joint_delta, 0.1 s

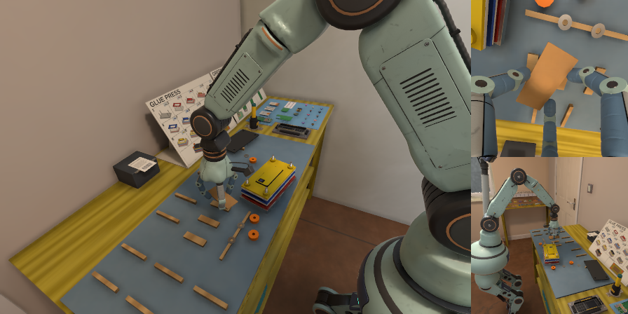R joints -2 23 107 0 40 -71, 456 14 96, 2 0 -100, 29 96 1, 52, tips 0 -36 146, 28 17 146, -28 17 146. Torso joints 243. Base. Camera 160 396 575, 43 -70 -58, -87 -49 -5

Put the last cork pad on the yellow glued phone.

R554462526515515660485t500505499i499496499m501496500 B500500500
